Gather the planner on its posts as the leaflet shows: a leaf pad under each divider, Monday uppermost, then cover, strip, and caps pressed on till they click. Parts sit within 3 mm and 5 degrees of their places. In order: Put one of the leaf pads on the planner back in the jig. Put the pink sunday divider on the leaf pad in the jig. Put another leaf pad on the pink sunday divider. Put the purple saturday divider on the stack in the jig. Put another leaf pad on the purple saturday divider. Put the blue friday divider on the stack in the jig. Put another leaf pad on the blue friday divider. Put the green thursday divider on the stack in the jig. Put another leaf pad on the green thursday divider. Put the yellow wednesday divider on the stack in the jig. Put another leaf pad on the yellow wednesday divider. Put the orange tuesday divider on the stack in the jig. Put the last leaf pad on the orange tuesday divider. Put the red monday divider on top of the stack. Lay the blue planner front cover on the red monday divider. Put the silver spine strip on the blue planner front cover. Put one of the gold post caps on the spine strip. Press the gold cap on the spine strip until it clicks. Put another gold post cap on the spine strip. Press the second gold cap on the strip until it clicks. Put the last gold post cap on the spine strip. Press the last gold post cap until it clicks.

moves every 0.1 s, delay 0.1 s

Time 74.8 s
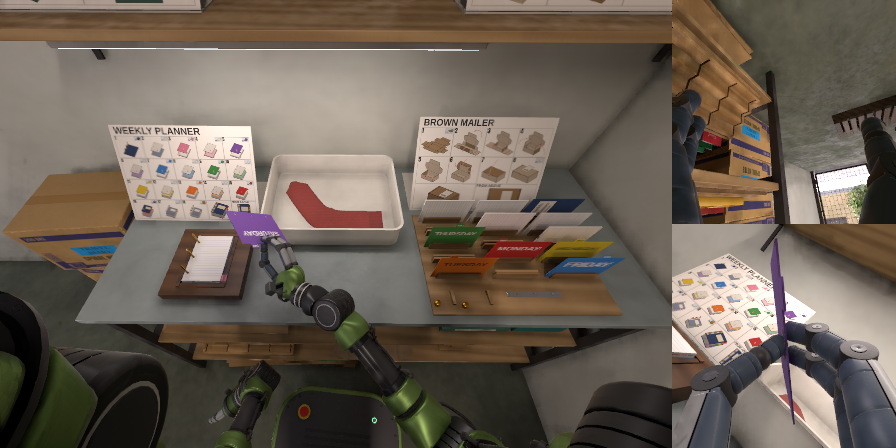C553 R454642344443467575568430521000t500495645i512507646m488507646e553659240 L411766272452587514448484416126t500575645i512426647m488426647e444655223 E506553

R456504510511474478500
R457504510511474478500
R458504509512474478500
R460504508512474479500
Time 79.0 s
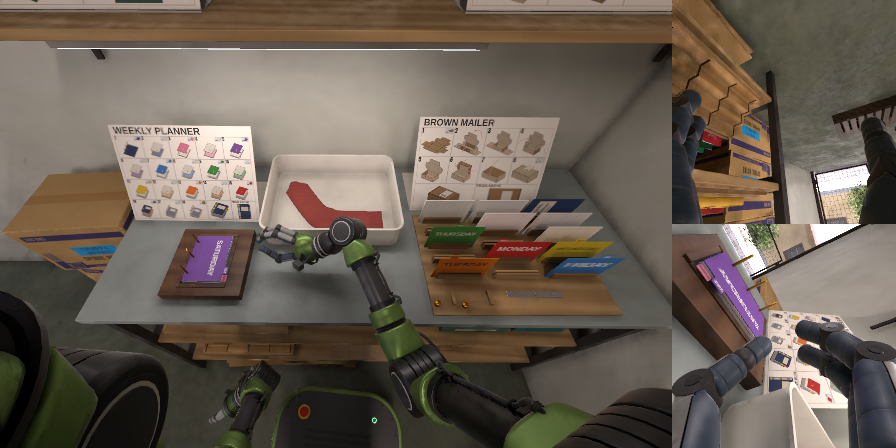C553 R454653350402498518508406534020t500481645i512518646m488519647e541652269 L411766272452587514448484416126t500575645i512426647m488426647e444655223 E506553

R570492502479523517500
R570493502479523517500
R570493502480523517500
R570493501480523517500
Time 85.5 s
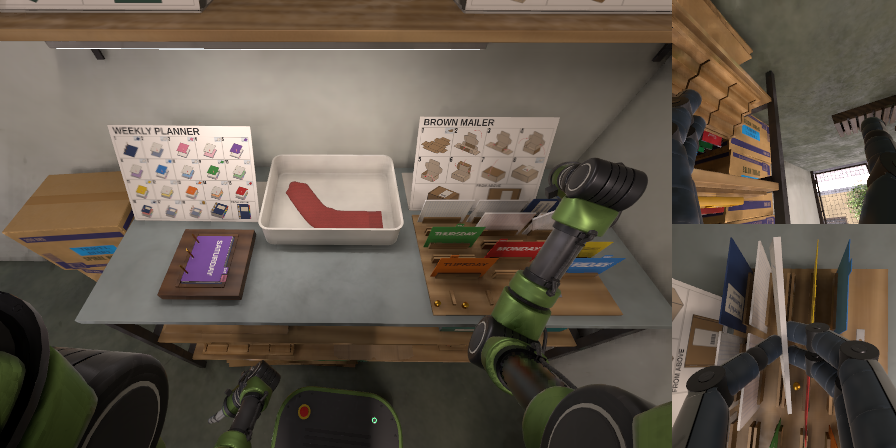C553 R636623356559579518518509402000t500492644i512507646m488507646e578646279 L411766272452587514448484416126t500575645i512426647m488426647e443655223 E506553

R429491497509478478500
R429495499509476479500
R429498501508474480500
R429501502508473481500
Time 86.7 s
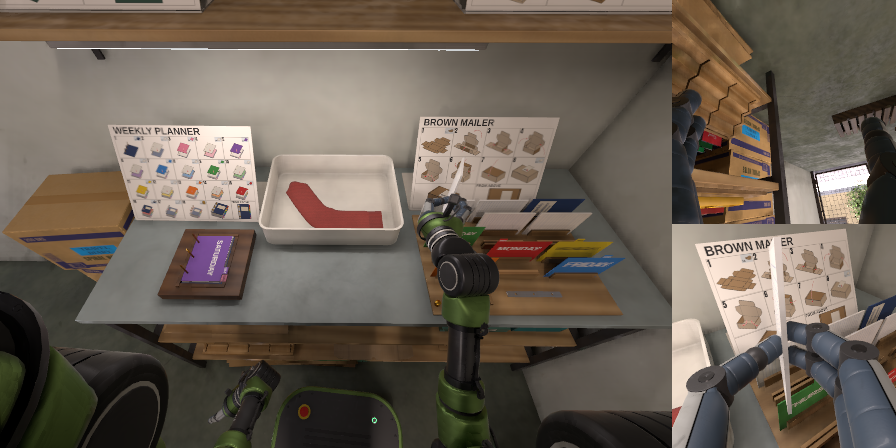C553 R565622359546521586589491454000t500492644i512507646m488507646e555659233 L411766272452587514448484416126t500575645i512426647m488426647e443655223 E506553

R432514497507473482500
R432515496507473483500
R432515495507473483500
R433515494507474482500
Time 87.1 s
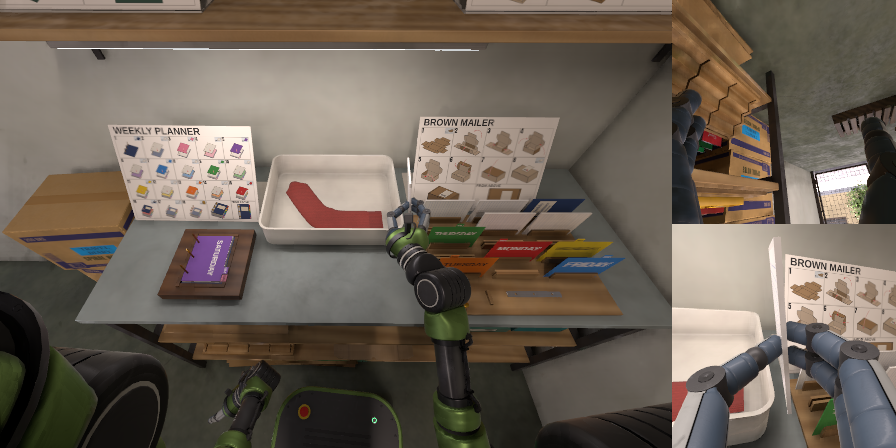C553 R542626359521506597595474481000t500492644i512507646m488506646e557658225 L411766272452587514448484416126t500575645i512426647m488426647e443655223 E506553

R433515494508474482500
R433516495508473481500
R433516495509472481500
R433516496509472481500
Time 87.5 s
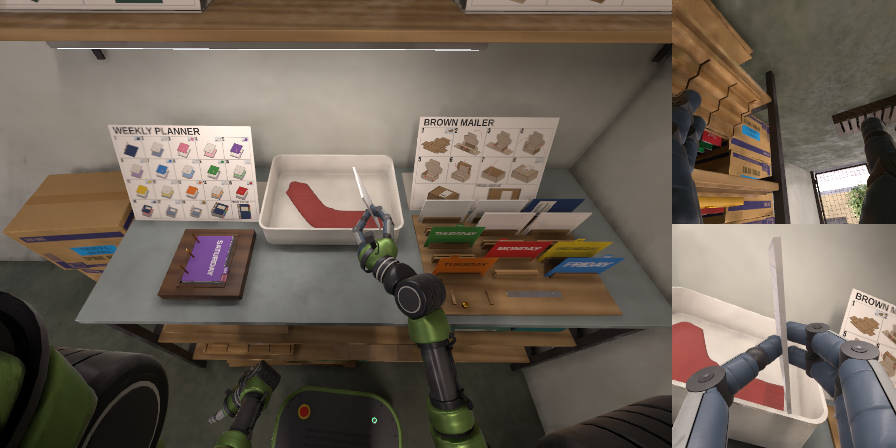C553 R518631357492496600589455505000t500492644i512507646m488506646e559658225 L411766272452587514448484416126t500575645i512426647m488426647e443655223 E506553

R433515496510472482500
R433515497511473482500
R433513497511473482500
R432513497512473482500
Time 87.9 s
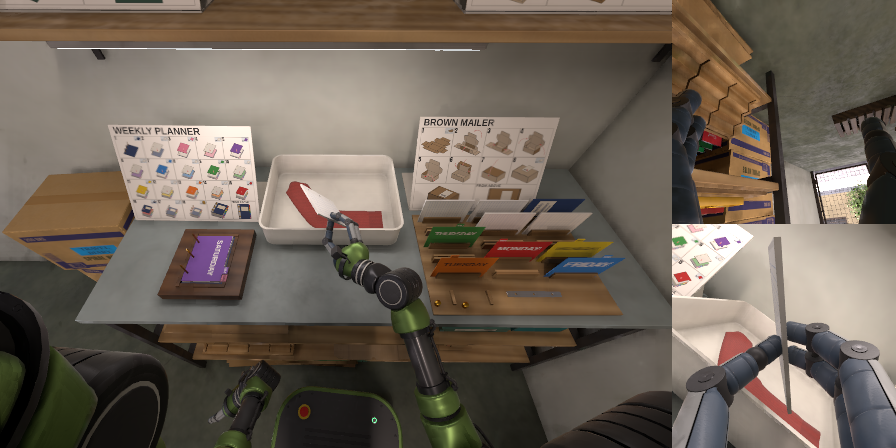C553 R495636355461490591572435524000t500492644i512507646m488506646e557658232 L411766272452587514448484416126t500575645i512426647m488426647e443655223 E506553

R432512497512473482500
R433512497513473483500
R433510496513473484500
R432509496513474484500
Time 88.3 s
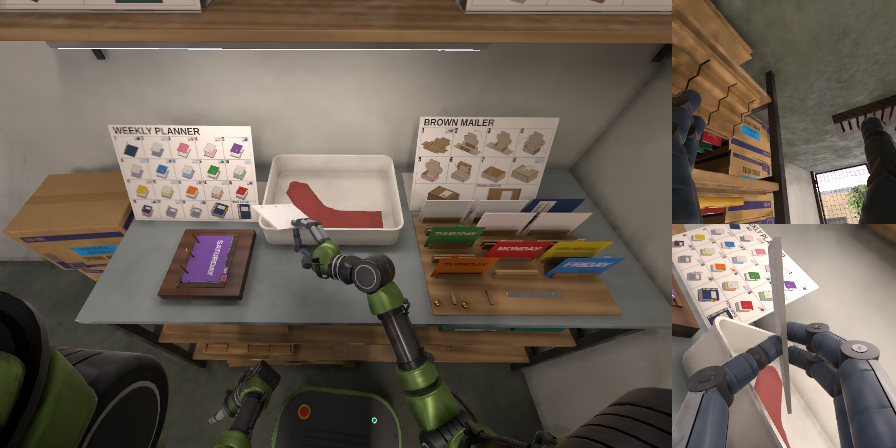C553 R472640354433489574548418532000t500492644i512507646m488506646e552658244 L411766272452587514448484416126t500575645i512426647m488426647e443655223 E506553

R432508495514475485500
R432508495515475486500
R433509494515475487500
R434509494516474487500
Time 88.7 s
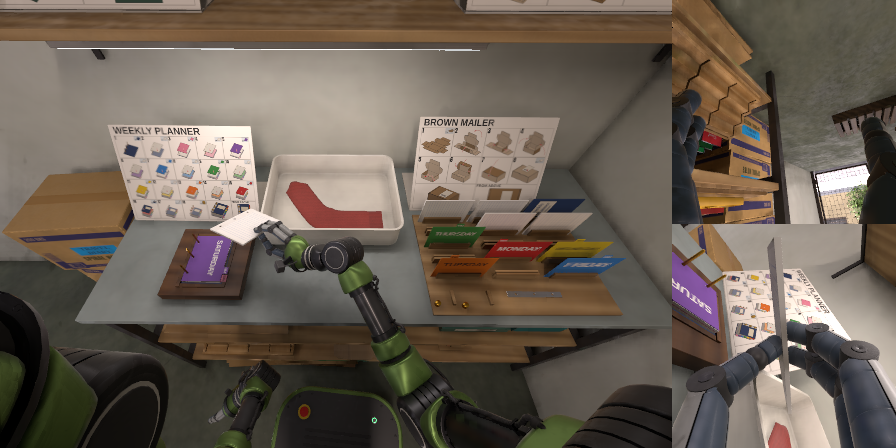C553 R448644352413493549524407528000t500492644i512507646m488506646e543656258 L411766272452587514448484416126t500575645i512426647m488426647e444655223 E506553

R439511494516474488500
R447512495517475490500
R460513496515477492500
R474512497513480495500
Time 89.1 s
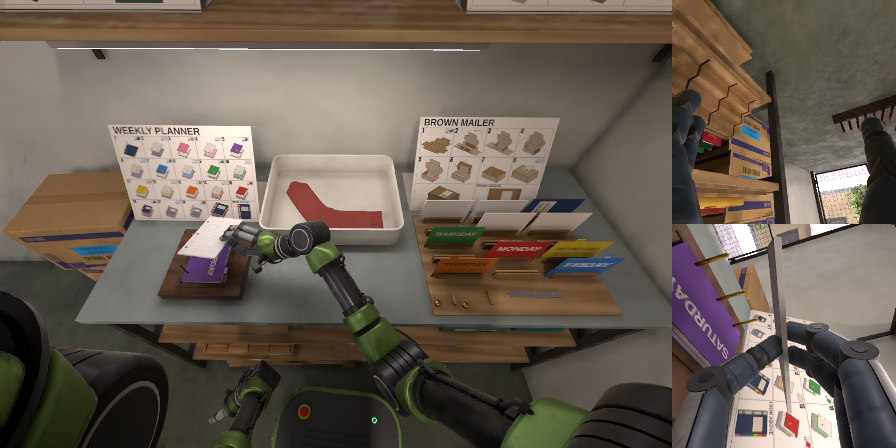C553 R427648350402499520504401513000t500492644i512507646m488506646e531649272 L412766272452587514448484416126t500575645i512426647m488426647e444655223 E506553

R487509498510485497500t500519490i500482491m500479489
R495505499
hold
hold
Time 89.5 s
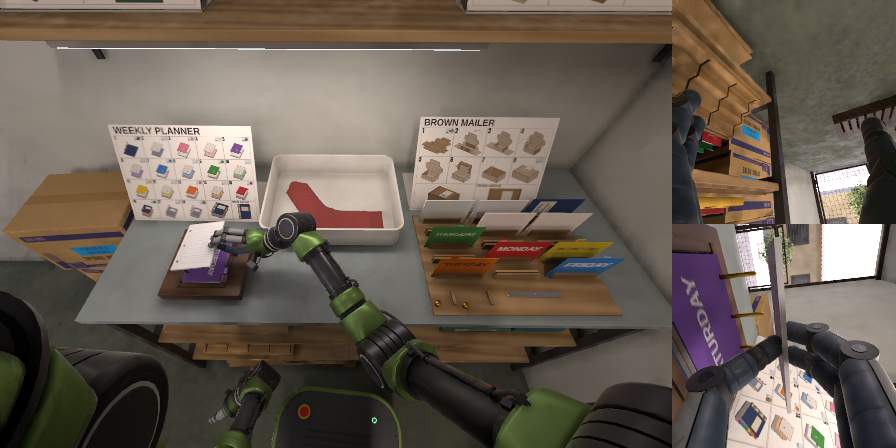C553 R420652349400502501498400501000t500492644i512507646m488506646e526643279 L412766272452587514448484416126t500575645i512426647m488426647e444655223 E506553

hold
R501503499502502498500
R501507499504503497500
R501511498
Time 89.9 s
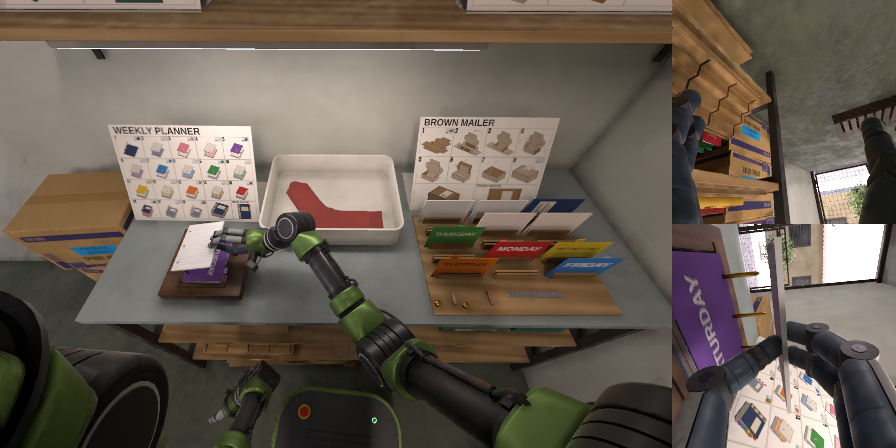C553 R419652349400503501497400499000t500492644i512507646m488506646e525643279 L412766272452587514448484416126t500575645i512426647m488426647e444655223 E506553

R501512498
R501514499
R500515499501500499500
R500513499501500495500
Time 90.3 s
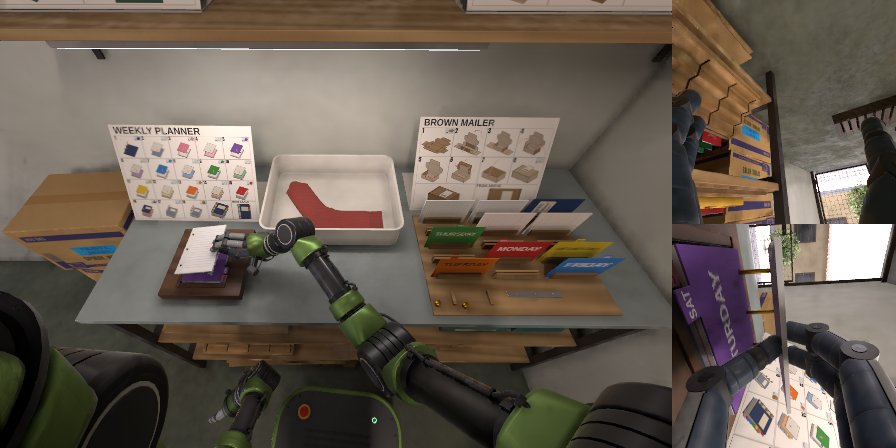C553 R419657349400505503495400497000t500492644i512507646m488506646e526644278 L412766272452587514448484416126t500575645i512426647m488426647e444655223 E506553

R500509499500500492500
R500504499500501492500
hold
hold
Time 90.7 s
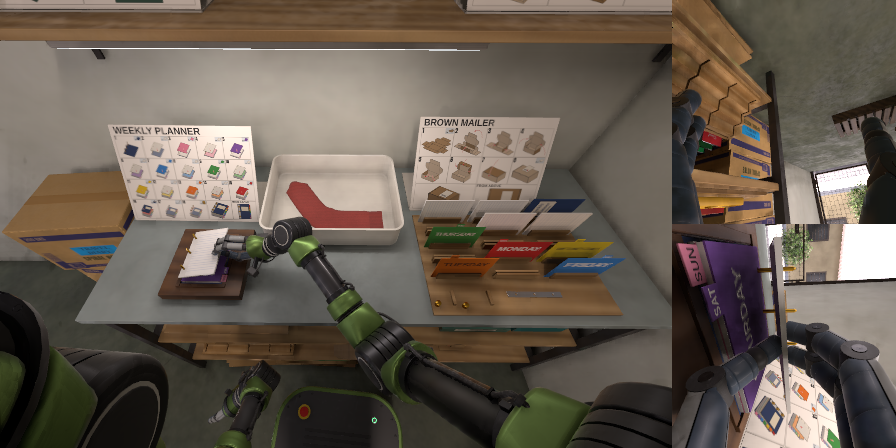C553 R419660349401512504487401497000t500492644i512507646m488506646e525644278 L412766272452587514448484416126t500575645i512426647m488426647e444655223 E506553

hold
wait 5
R503497499500499500500t500510496i500491496m500489495
R505495499t500501500i500499500m500499500
R513493499t500499500i500501500m500501500
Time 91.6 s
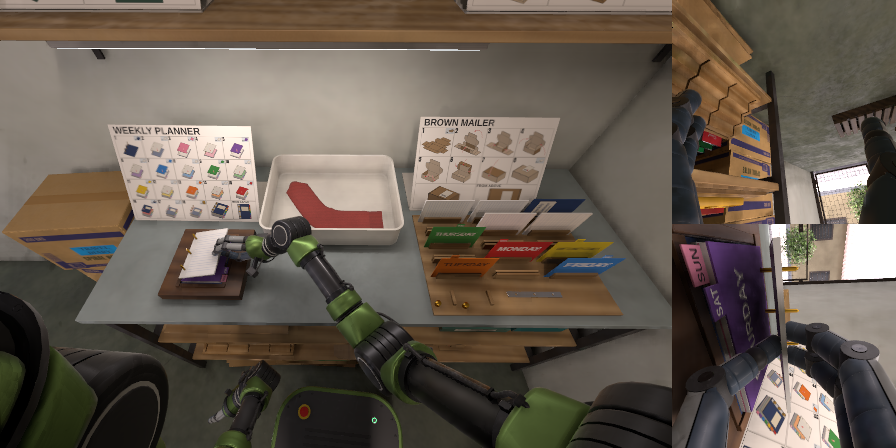C553 R419660349401513503486401497000t500491645i512507646m488507646e525644278 L412766272452587514448484416126t500575645i512426647m488426647e444655223 E506553

R523492498499501501500t500498499i500503499m500503499
R537489498494507505500t500497499i500504499m500503499
R548486498487513509500t500492500i500508500m500510500
R558486497482518512500i500508501
